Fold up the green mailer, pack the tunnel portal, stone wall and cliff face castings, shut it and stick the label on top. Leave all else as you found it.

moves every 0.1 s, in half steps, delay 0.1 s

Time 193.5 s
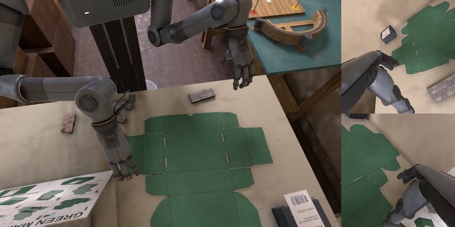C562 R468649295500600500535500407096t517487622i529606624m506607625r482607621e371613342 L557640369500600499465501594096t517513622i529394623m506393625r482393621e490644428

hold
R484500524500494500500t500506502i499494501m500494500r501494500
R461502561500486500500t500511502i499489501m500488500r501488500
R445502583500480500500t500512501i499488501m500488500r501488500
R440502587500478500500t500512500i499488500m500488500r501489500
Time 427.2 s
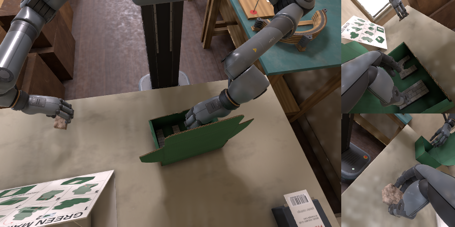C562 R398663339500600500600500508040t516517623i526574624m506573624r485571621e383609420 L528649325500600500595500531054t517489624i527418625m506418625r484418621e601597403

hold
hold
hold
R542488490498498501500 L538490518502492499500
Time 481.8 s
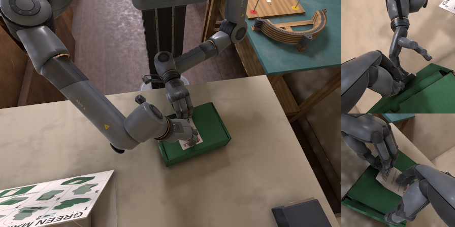C562 R505652311488599497596512526076t516500624i528592625m506593624r483593621e422570351 L510651329527564428478577560000t517461623i524448623m506448624r487450621e568639427

Ri500503500
hold
Lt500494499r500502499
Ri500504499 Lt500496499i500503499m500503499
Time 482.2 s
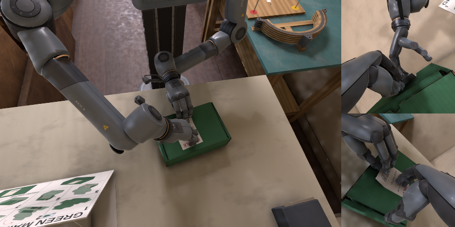C562 R505652311490599498596511526076t516500624i528591625m506593624r483593621e422571351 L510651329527564428478577560000t517461623i524448623m506448624r487450621e568639427

L498494501503500503500t500498500i500501500m500501500r500501500
R496518502i500505499 L499490503506500504500t500501500i500499500m500499500r500499500
R496516502 L498486505508500503500i500499500r500498500
R498514501 L497484508507502501500t500501499i500497500m500497500r500497500
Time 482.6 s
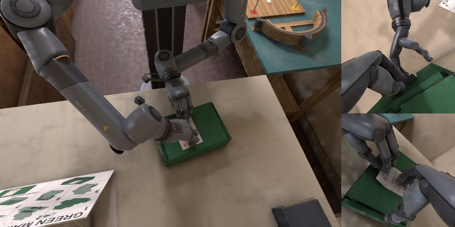C562 R505652311490599498596511526076t516500624i528592624m506593624r483593621e422571351 L510650329526566430477575562000t517463624i524447623m506447624r487449621e568639427

Ri500505500 L495482509505502502500t500502499i500497500m500497500r500497500
L496486506t500505499i501493500m500492500r499493500
Ri500501501 Lt500511499i501488501m500487500r499488500
Lt500511499m500488500
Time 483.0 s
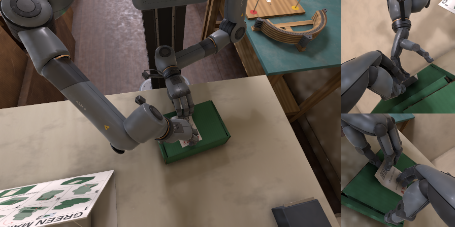C562 R505652312489599498596511527078t516500624i528596624m506593624r483593621e422571351 L510648330525569432477572565011t517469624i525442623m506441624r487443621e567640428

Ri500500501 Lt501510499i501493501r499490500
R497514499496502506500i500499500
Ri500499500 Lt501506500
Ri500498500 Li500499500
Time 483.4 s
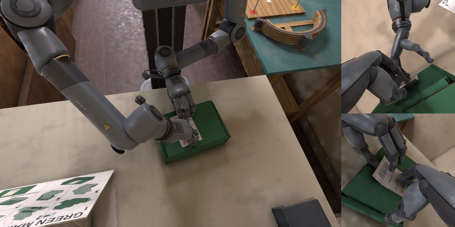C562 R505652311489599497596512526078t516500624i528596625m506593624r483593621e422571351 L510648330525569432477572565028t517477622i525433624m506432624r486432621e567640428

Lt500505501
Ri500497501 Lt500504501
hold
L496500502503500501500t500503501
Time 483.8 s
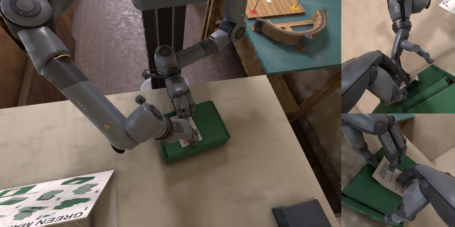C562 R505652312489599497596512526078t516500624i528596625m506593624r483593621e422571351 L510647330525569432477573565030t517478623i525432624m506431624r485431621e567640428

Ri500496501 L495500504
L496498506t500502501
Ri500496500 L497498508
Ri500495500 L498500510503500501500
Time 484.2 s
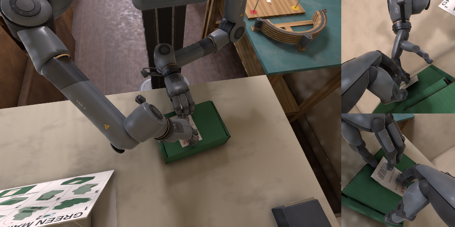C562 R505652312489599497596512526078t516500624i528596625m506593624r483593621e422571351 L509647332524570432476572565031t517479624i525432624m506431624r485431621e567640429

L496500511t499500500
Ri499494501 L495498513503500501500t499500500
L494498516505500502500t500499500e500502504
Ri499494501 L490496522511500504500t500497500
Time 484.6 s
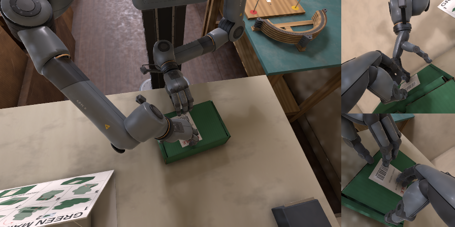C562 R505652312489599497596512526078t516500624i528595624m506593624r483593621e422571351 L508647335524571434476570567031t516479624i525432624m506431624r485431621e567640431

Ri499493501 L489492525515500504500
L492496517t500497500
hold
Ri499493501
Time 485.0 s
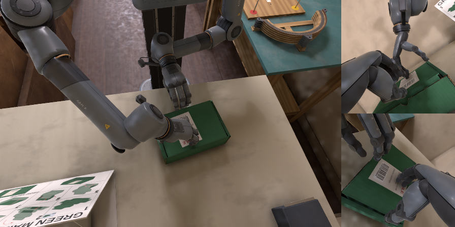C562 R505652312489599497596512526078t516500624i528595625m506593624r483593621e422571351 L506646340522576439474565572027t517475624i525432624m506431624r485431621e565641433

Ri499492501
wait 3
Ri499492501 L498502496
hold
hold
Ri499491501
hold
R491502500 L498498496509500505500t500496500i500504500m500504500r500504500
R487482506498504505500 L497494493523502512500t500495499i500501500m500501500
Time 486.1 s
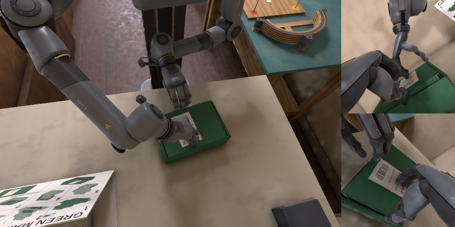C562 R506652312489599497596512526077t516500624i528594625m506593624r483593621e422571351 L506646339522576439474565572027t517475624i525432624m506431624r485431621e565641433

R468472507 L497490493531502515500t500498500m500501500r500501500
R442478502499502503500i500504500 L496488495533502516500t500499500i500499500r500501500
R426494495i501507499 L498488495535502515500t500496499i500503500m500502500e475496483
R431502491 L497490493536504517500t501500500i500500501m500499500e487492464
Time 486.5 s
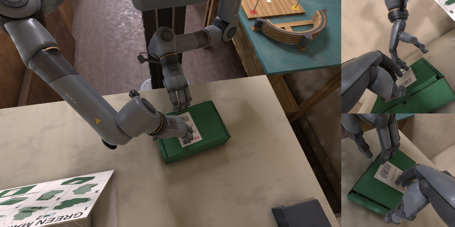C562 R496648312486599496596514524075t516500624i527588626m506593624r483593621e414566355 L505644339511591459469542585022t517471624i525433624m506433624r486434621e557641432

R452510490 L500490489534504518500t500496499i500501500m500501500e481494467
R476522495 L501492488533502516500t500502500i500501500m500502500
R492524497i500501500 L501492488533502516500t500498500i500503500m500501500e466492471
R497516499 L501492487531502515500t500495499i500504499m500502499e482488460
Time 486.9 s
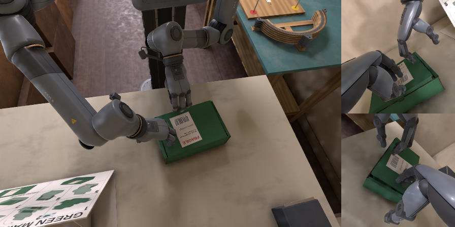C562 R487650311486599497596514524077t516500624i528593625m506593624r483593621e410567357 L504643337500598481467518593018t517469623i525435625m506434624r486435621e553640427

L503494486525502511500t500501501i500501500m500501500e497488458
L502496484517502508500i500499500e503490466
L508510468509500505500t500504501m500500501e519488463
L520528441e549480448
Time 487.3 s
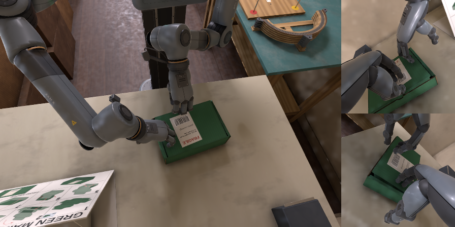C562 R487652311487599497596514524077t516500624i528593625m506593624r483593621e410568356 L504642335491600500468497595016t517469624i525437624m506436624r486435621e551638419

L522540436e560476448
L518542455500500500500e550482465
Ri500501500 L510536478e536488482
L503528492e525492493
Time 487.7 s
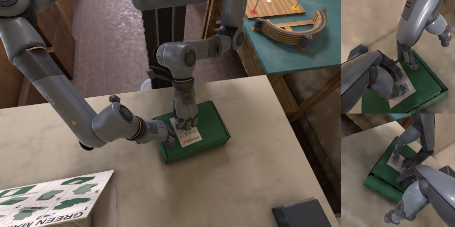C562 R487652311487599497596513524077t516500624i528592625m506593624r483593621e410568357 L508649324491600502468495594018t517471624i525436625m506436625r486435621e562633409

L500518496e516496497
Lm500499500
hold
R500508500i500502500
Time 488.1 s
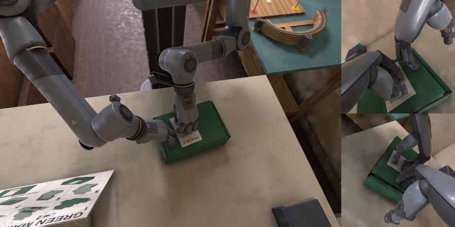C562 R487652311487599497596514524077t516500624i528593625m506593624r483593621e411568356 L509652323490600502468495595018t517471624i525436625m506437624r486435621e565632407

Lm500498501
L495508513e511500504
L488506538e528496503
L482504554e529498507
Ri500503500 L483502556t500501500e513506514
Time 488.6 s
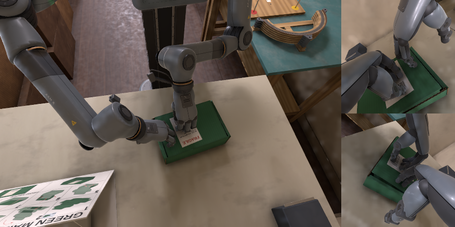C562 R487652311487599497596513524077t516500624i528593625m506593624r483593621e410568356 L507651326490600501468496595019t517470624i525436625m506434624r486435621e568632407

L496502545503500501500
L521504532
L532506512m500501501
L526508491
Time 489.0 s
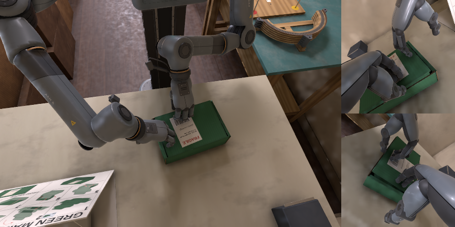C562 R487652311487599497596513524077t516500624i528594625m506593624r483593621e410568357 L507651335490600501468496595019t517471624i525436625m506435624r486435621e572633411

L520508465m500499501
L522510445
Ri500503499 L522512431m500496502
L524514426t500496499m500496502e503480466
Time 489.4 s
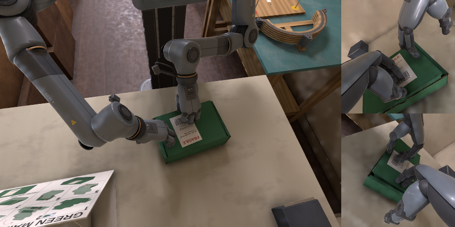C562 R487652311487599497596513523077t516500624i528593625m506593624r483593621e410568357 L512651329490600502468495595021t516474624i525436625m506438624r486435621e573632409

L526514430t502489498
L524516441t503485498m500495502
Ri500499500 L508516453t505481498m500494502
L481516462t506478497m500493502e487486475
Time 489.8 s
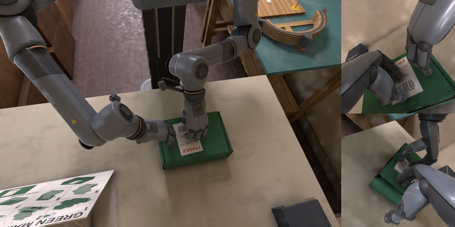C562 R487651311487599496596513523078t516500624i528596624m506593624r483593621e410568356 L516651316490599503468494595031t513484625i525436625m506439624r486435621e573628403

L469516483t508476496e489490481
Ri500501500 L471514513t510475495m500495502e497504503
L473514538t510476495
R498510501i500504500 L476512550t505489497m500498501
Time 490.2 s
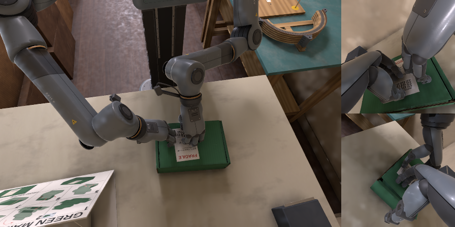C562 R487651311487599497596513523076t516500624i528591624m506593624r483593621e410568356 L513651314491600502468495595021t515471623i525436625m506432624r486435621e571626399

R498494501499500503500 L488500551t499502501i500502499m500502500
R501464502 L508480538t497503501i500505499m500505499
R503452501 L516474521t498500500i500505499m500506499
R502470499i500499500 L509482511t498509502i500498501m500504500
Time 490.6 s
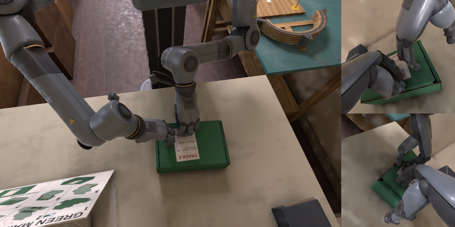C562 R487648311487599497596513523078t516500624i528595624m506593624r483593621e409566357 L510649323491600502468495595010t519462621i525438624m506432625r486435621e572629403

hold
hold
hold
Li500499500
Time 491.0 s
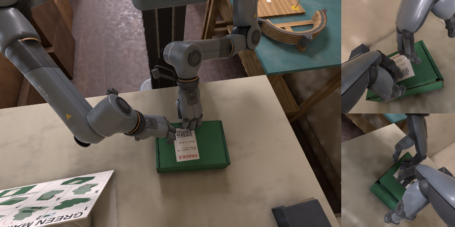C562 R487644311486599496596514523077t516500624i528594624m506593624r483593621e409564357 L511647324490599502468495594017t517469623i525436625m506436624r486435621e573629404

R501500502
R502500504 L502498504
hold
hold
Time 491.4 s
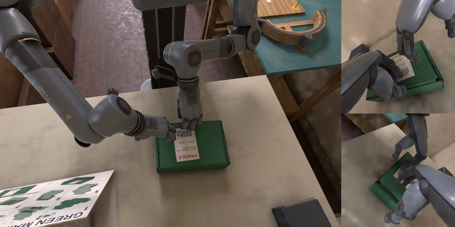C562 R487644311486599497596514523077t516500624i528594624m506593624r483593621e409564357 L512647324490599502468495594018t517470623i525436625m506436625r486435621e573629404

hold
L536496493499506503500t500496500i500505500m500505500r500504500
L575490487498514505500
L600490485496518506500t500496500i499506500m500505500r500504500e576490534
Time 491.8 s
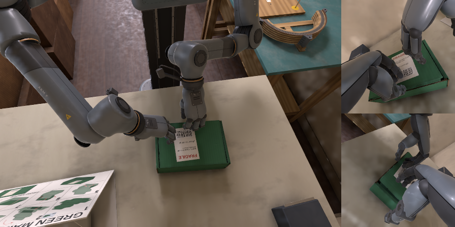C562 R487645311486599497596514523077t516500624i528594624m506593624r483593621e409564357 L517646323489599502471495595014t517469623i525438625m506438625r486437621e575629405

L608494483496518506500t500497500i499506500m500505500r500504500e579486540
L607498486497516508500t500497500i499506500m500505500r500504500e572484545
L603502490497516508500t500497501i499506500m500505500r500504500
L599504492496516506500t500496501m500505500r500504500
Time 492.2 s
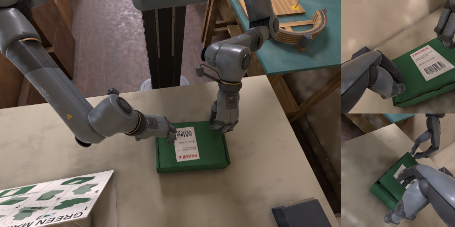C562 R487644311486599497596514523077t516500624i528594624m506593624r483593621e409564357 L540645320484599502484496599003t517465623i524445625m506445625r486442621e591626414

L599508492498516505500t500495500i500503499r500504500
L597522492498516505500t500497499i500502499m500501499r500505500
L593538492496516506500t500494498i500503499m500502499
L578558490497516508500t501491497i500506498m500502499
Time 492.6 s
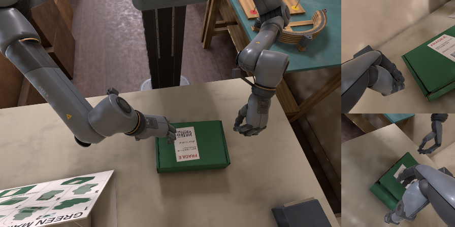C562 R487645311486599497596514523077t516500624i528594624m506593624r483593621e409564357 L561648318480598502497497600000t517461624i524448625m506448624r487447621e602622423

L562572488497518508500t501489496i499507497m500503499
L545576487496516506500t501497499i500503499m500501500
L527572488497512503500
L512544493
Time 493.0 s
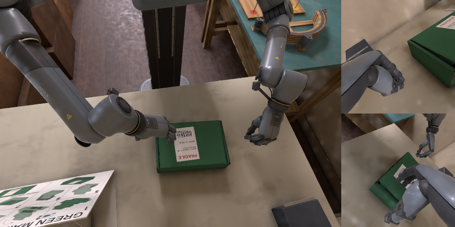C562 R487645311486599496596514523077t516500624i528594624m506593624r483593621e409564357 L573664315475597503510500600000t517459623i524448625m506449624r487449621e606620427

Li500503499
L498500501500500500500
Lt500497499i500502499
hold
